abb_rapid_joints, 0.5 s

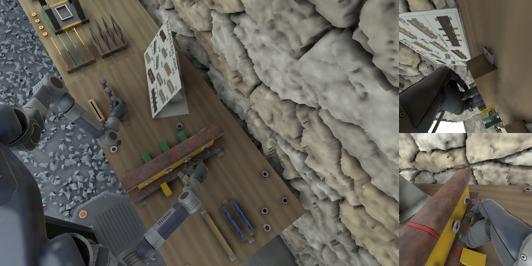R joints 38 22 -53 77 55 -45 12, 555 -54 90, -1 71 -71, 100 1 0, 10, tips 15 29 124, 15 65 125, 7 43 74, -10 40 66, -22 39 59. L joints 59 56 -140 87 -18 -99 57, 413 417 71, -1 96 -29, -100 -1 0, 10, tips 15 -29 124, 15 -65 125, 6 -44 74, -10 -40 66, -21 -39 59. Torso joints 669. Base. Camera 321 -341 1286, 27 30 -91, 83 -55 7
T_ROB_R: MoveAbsJ [38.3,22.2,-53.3,76.5,54.5,-45.0,12.5], vmax, fine, tool0;
T_ROB_R: g_MoveTo 9.9;
T_ROB_R: Set_thumb [15.3,29.3,124.0];
T_ROB_R: Set_index [15.3,65.0,125.2];
T_ROB_R: Set_middle [6.5,43.3,74.4];
T_ROB_R: Set_ring [-10.0,40.3,65.7];
T_ROB_R: Set_little [-21.7,39.3,59.3];
T_ROB_L: MoveAbsJ [58.8,56.1,-140.0,87.5,-18.2,-98.6,56.7], vmax, fine, tool0;
T_ROB_L: g_MoveTo 10.3;
T_ROB_L: Set_thumb [15.2,-28.8,123.9];
T_ROB_L: Set_index [15.4,-64.7,125.0];
T_ROB_L: Set_middle [6.1,-43.5,73.7];
T_ROB_L: Set_ring [-9.9,-40.0,65.9];
T_ROB_L: Set_little [-20.9,-38.9,59.3];
Set_torso [668.8];
Set_base [0.0,0.0,0.0];

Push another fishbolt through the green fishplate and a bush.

T_ROB_R: g_MoveTo 9.8;
T_ROB_R: Set_thumb [14.7,29.9,124.0];
T_ROB_R: Set_index [15.1,64.7,125.1];
T_ROB_R: Set_middle [5.7,43.5,74.1];
T_ROB_R: Set_little [-21.3,39.3,58.9];
T_ROB_L: MoveAbsJ [59.1,56.2,-140.0,87.4,-18.4,-98.2,56.6], vmax, fine, tool0;
T_ROB_L: g_MoveTo 9.9;
T_ROB_L: Set_thumb [15.0,-30.6,124.1];
T_ROB_L: Set_index [15.5,-62.8,125.2];
T_ROB_L: Set_middle [6.0,-44.0,74.6];
T_ROB_L: Set_ring [-10.0,-40.8,66.2];
T_ROB_L: Set_little [-20.7,-38.8,59.4];
Set_base [0.1,0.1,0.0];
